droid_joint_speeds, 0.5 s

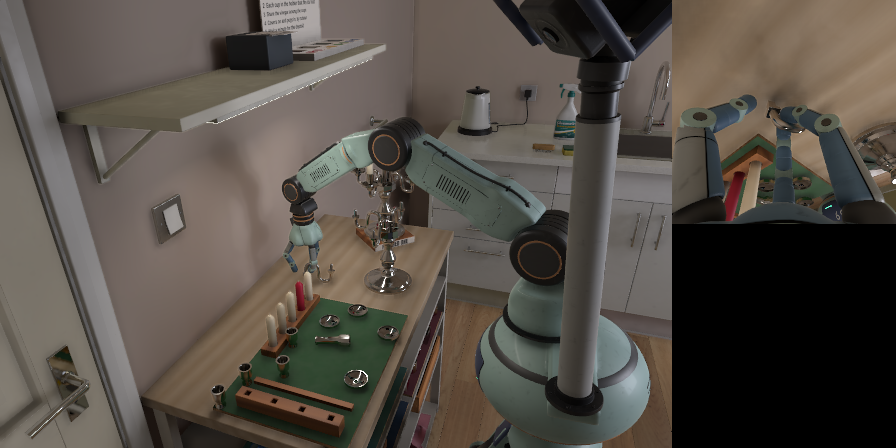R joints 15 54 66 0 57 147, 603 -168 50, -4 -1 -100, -95 -31 4, 23, tips 0 -43 147, 8 -1 145, -7 3 146. Torso joints 309. Base. Camera 34 921 775, 36 -83 -43, -92 -38 -4

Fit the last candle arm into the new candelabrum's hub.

[0.01, -0.09, 0.18, 0.07, -0.18, -0.30, 0.84, 0.000, 0.000, 0.000, 0.000, 0.000, 0.000, 0.000, 0.000, 0.000, 0.000, 0.000, 0.000, 0.000]
